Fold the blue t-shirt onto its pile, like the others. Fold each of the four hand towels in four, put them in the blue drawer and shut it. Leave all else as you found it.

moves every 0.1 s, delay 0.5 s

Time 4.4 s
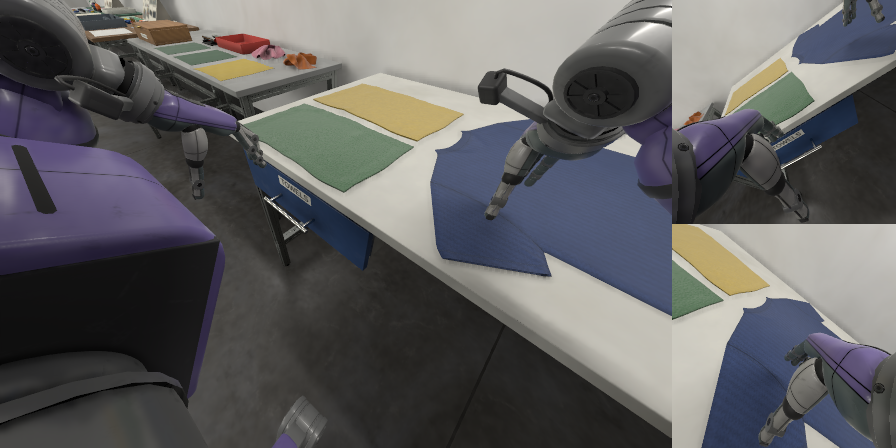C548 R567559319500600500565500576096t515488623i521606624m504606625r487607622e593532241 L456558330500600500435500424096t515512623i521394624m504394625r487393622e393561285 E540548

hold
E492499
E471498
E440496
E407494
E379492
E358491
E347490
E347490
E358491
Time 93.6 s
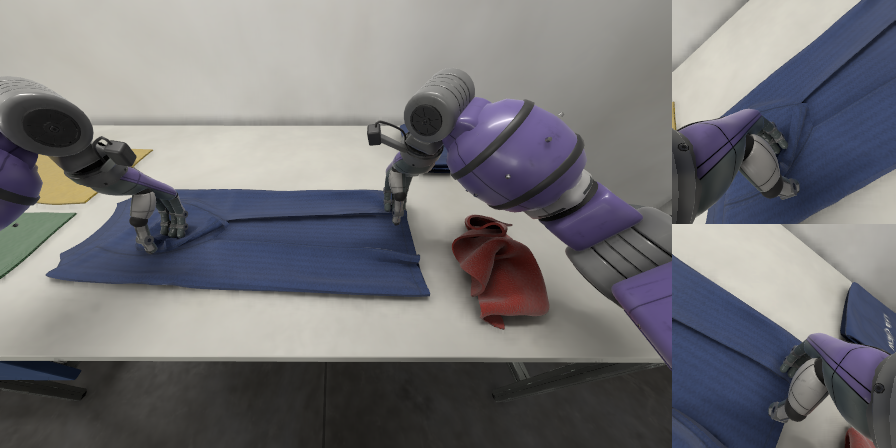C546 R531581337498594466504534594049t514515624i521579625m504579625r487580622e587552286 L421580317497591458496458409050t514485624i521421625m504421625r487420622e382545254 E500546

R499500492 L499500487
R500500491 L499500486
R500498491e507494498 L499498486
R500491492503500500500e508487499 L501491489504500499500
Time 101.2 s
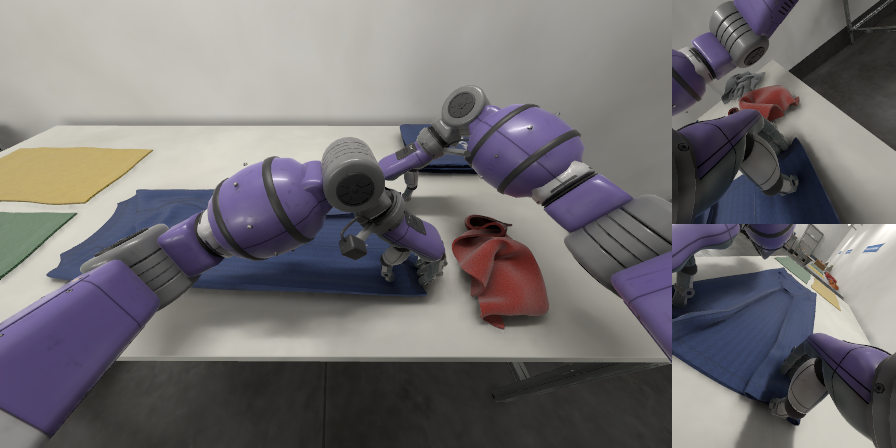C546 R532586352500600500400500503031t516527623i521572625m504575625r487574622e585550288 L531587302500600500400500503033t515475623i521428625m504425624r487426622e439564291 E500546

R498502500t500504500m500496500r500497500 L497501501t500495499m500504499r500504500
R497502500t500505499i500496500m500496500r500497500 Lt500495499i500505499m500504500r500504500
Rt500505499i500496500r500497500 L498501500t500495499m500504500
R498502500t500506498m500496499 L497501500t500495499i500505499r500503500
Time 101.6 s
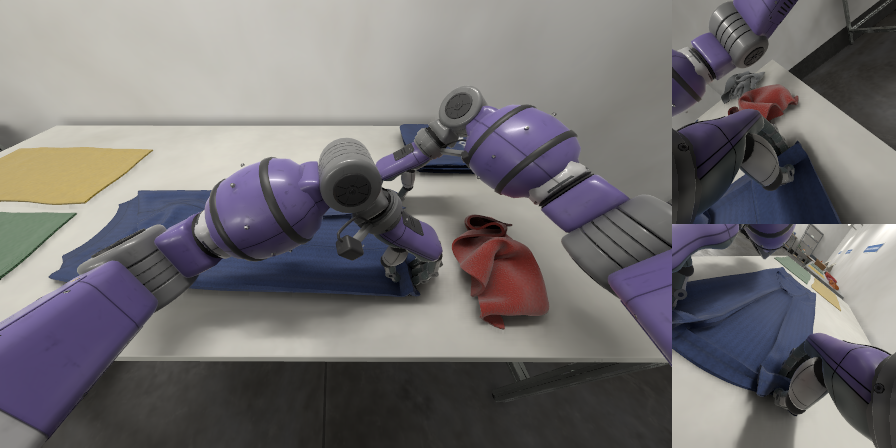C546 R531587352500600500400500503018t516535622i521566624m504570624r487568622e584550289 L530587302500600500400500503018t516465621i521434624m504430624r487431622e438564291 E500546

R497502500i500496499m500496499r500497500 L497501501t500494499i500505499m500504500
Rt500507498i500495499 L497501501i500505499m500504499r500502500
R498503501 Lt501494498i500506499r500502500
R497503501m500498500 L497502500t501493498m500504499r500503500
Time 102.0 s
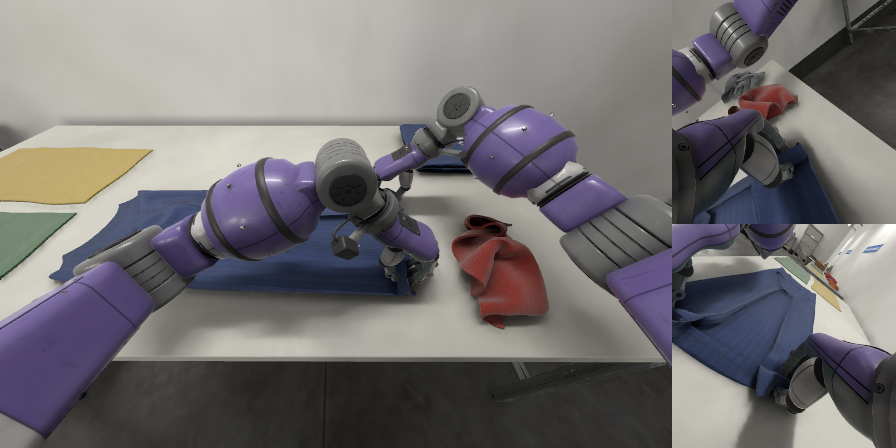C546 R530586352500600500400500503011t516537622i521562624m504566624r488564622e584551289 L529587302500600500400500503011t516462621i521437624m504434624r487436622e437564291 E500546

R497503500r500498500 L497502500i499506499
R497503500 L497502500m500504499
R497503500t501507499i499495499m500498500 L497502501t501492498i499506498r500502499
R497503500 L497502501i500507498m500504499
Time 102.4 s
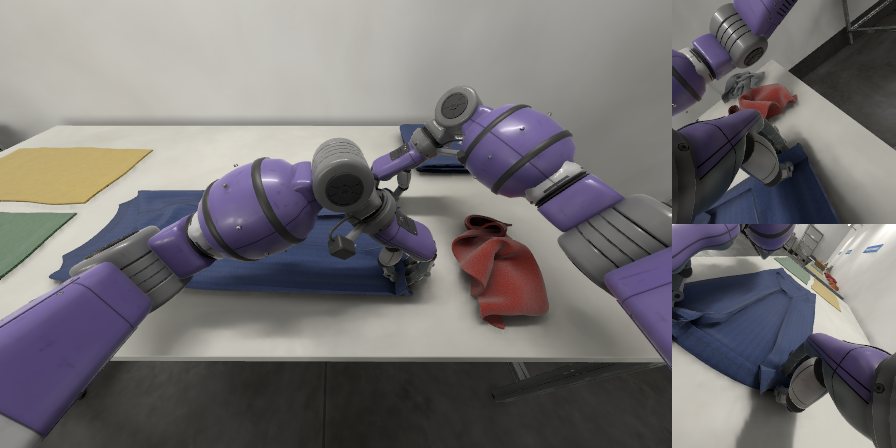C546 R529586352500600500400500503008t516539621i521560624m504563624r487561622e584551289 L528587302500600500400500503008t516461622i521439624m504437625r487439622e436564291 E500546

R497503500m500498499r500499500 L497502501
Rt501508497i500493498m501497499r500498500 L498502500t501491497m500504499r500502500
Rm501496499 Li500507498m500505499
Rr500498500
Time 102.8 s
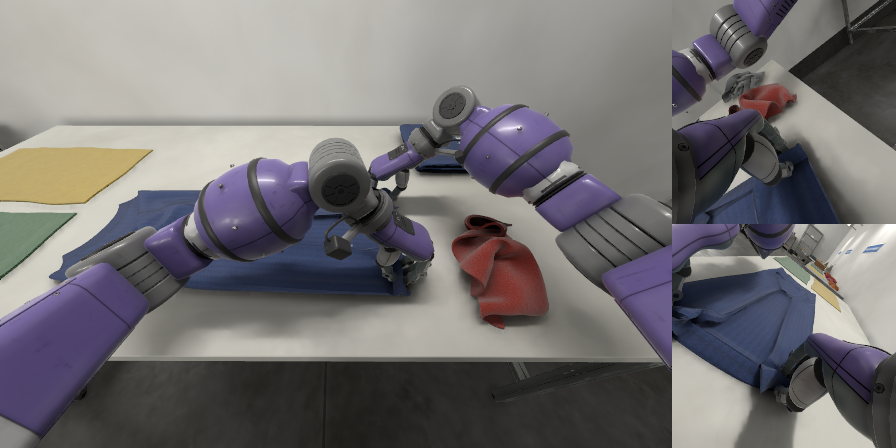C546 R528586352500600500400500503007t516539621i521560624m504562624r487560622e583551289 L527587302501600500400501503007t516461622i520440625m504438625r487441622e435564290 E500546

Rm500497499 Li500508498
Lr500501500
Lt501490497
Lm501505498r500502500
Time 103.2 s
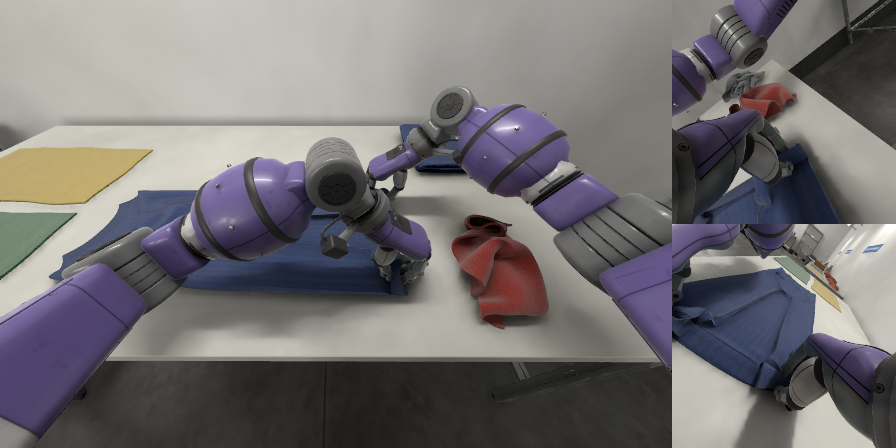C546 R527586352500600500400500503006t516539622i521560625m504560624r487558622e583551290 L526587302500600500400501503006t516460623i521440625m504439625r487443622e435564290 E500546

hold
Lt501489496i499508497
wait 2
R499500501 L499500500
R498497501 L498497500
R498495500 L497494500
R498493500 L498493500
R498492500t500509497 L498492501
R497492500 L498492501
